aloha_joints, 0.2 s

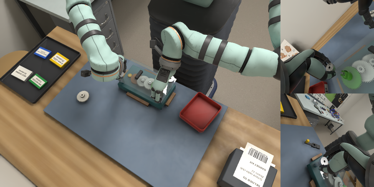R joints 79 22 -81 65 154 -134 -93, 430 -79 922, 0 0 -100, -93 -37 0, 23, tips 12 20 105, 19 57 106, 3 56 106. L joints 56 40 -70 118 62 -113 128, 430 89 920, -1 0 -100, -99 -12 1, 23, tips 14 -21 104, 18 -57 105, 4 -56 105. Torso joints 313. Base. Camera 734 285 1558, -37 -34 -86, -55 83 -10
[0.975, 0.707, -1.213, 2.066, 1.088, -1.969, 2.237, 0.28, 0.014, -0.021, 0.104, 0.018, -0.057, 0.105, 0.004, -0.056, 0.105, 1.372, 0.390, -1.417, 1.129, 2.683, -2.333, -1.630, 0.29, 0.012, 0.020, 0.105, 0.019, 0.057, 0.106, 0.003, 0.056, 0.106, 0.313, 0.000, 0.000, 0.000]

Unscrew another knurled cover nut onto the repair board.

[0.989, 0.860, -1.240, 2.094, 0.952, -1.435, 1.599, 0.32, 0.013, -0.019, 0.104, 0.018, -0.059, 0.105, 0.004, -0.058, 0.105, 1.321, 0.481, -1.363, 1.153, 2.663, -2.086, -1.434, 0.32, 0.013, 0.019, 0.105, 0.019, 0.059, 0.106, 0.003, 0.057, 0.106, 0.314, 0.000, 0.000, -0.001]
